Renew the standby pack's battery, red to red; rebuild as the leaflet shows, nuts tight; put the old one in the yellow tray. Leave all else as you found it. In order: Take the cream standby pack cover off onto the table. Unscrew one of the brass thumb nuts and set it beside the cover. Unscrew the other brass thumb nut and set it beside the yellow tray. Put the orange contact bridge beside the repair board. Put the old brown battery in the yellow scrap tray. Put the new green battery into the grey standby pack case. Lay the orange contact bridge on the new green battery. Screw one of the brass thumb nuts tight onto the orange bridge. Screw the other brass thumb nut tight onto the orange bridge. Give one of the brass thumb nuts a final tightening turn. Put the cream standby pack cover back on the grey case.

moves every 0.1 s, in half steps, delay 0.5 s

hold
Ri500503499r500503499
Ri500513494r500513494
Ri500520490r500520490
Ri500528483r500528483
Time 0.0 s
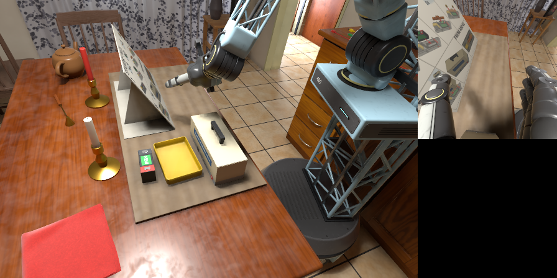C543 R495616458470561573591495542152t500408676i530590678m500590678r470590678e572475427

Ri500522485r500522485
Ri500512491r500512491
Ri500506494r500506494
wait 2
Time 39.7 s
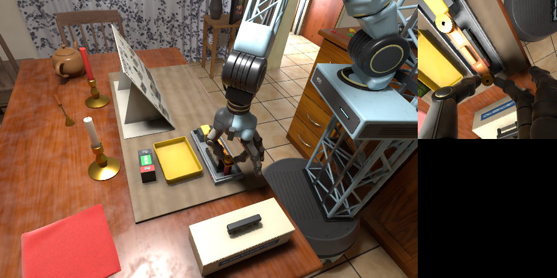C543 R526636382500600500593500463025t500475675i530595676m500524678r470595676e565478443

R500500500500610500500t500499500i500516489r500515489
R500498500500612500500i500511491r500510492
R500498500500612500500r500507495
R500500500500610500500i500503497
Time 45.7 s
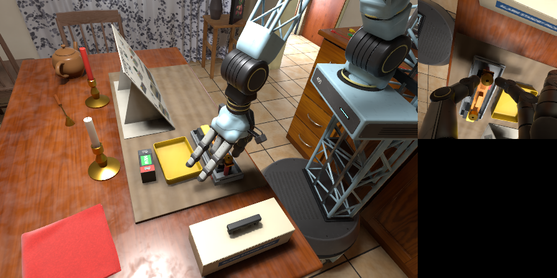C543 R526636382500600500414500450031t500472676i530624658m500526678r470622660e580472418

R500500500502526500500t500504499i500499500m500491497r500501499
Rt500510497i500496503m500484494r500498502
R500500500t500513495i500493506m500479492r500494505
Ri500493505r500492506
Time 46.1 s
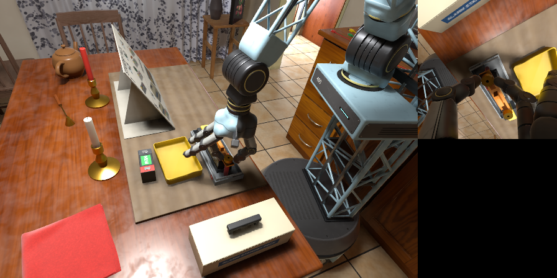C543 R526637381500600500403500525025t500475676i530623658m500523678r470622660e585472409

Rt500513495i500495504m500479492r500492506
R500500500500490500500i500495503r500493505
R500500500500476500500i500494504r500493505
R500500500500450500500
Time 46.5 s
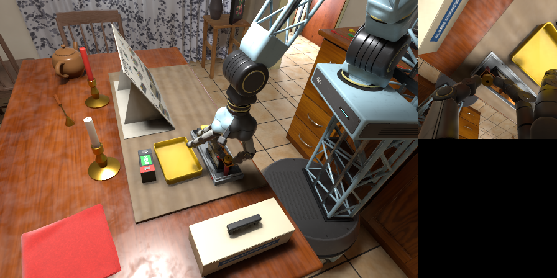C543 R526637381500600501413500549022t500477676i530619662m500522678r470620661e587472406

R500500502500418500500i500494503
R500500502500396500500r500500499
R500500500500388498500i500496502r500501499
R500500500500388498500i500494503r500501499
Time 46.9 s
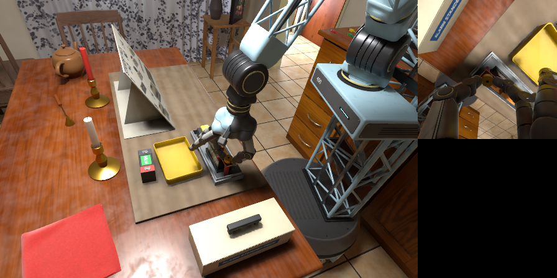C543 R526637381500600501412500547020t500477675i530611668m500521678r470612668e587472406

R500500500500388498500i500494503r500495503
R500498500500390500500
R500500500500390500500i500496501
R500500500500388498500
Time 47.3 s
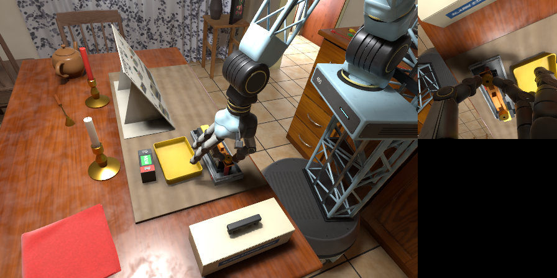C543 R526637381499600501401499487020t500477675i530603672m500521678r470606671e582472414

R500500500500388498500
R500500500500388500500
R500500500500388500500
R500500500502388500500
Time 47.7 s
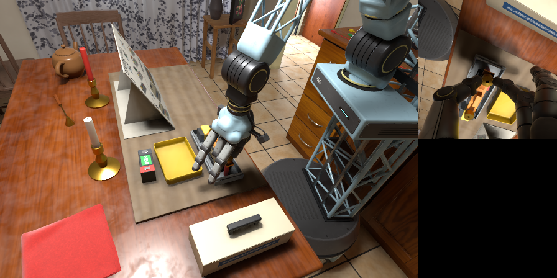C543 R526637381500600501432500427020t500477675i530598675m500521678r470604673e579472421

R500500500502390500500
R500500500500390500500
R500500500500392498500
R500500500500394498500
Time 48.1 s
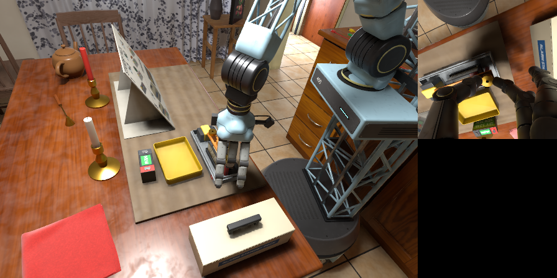C543 R526637381500600500505500400020t500477675i530595676m500521678r470602674e573473430

R500500500500394500500
R500500500500394500500
R500500500500394500500
R498500500500402500500
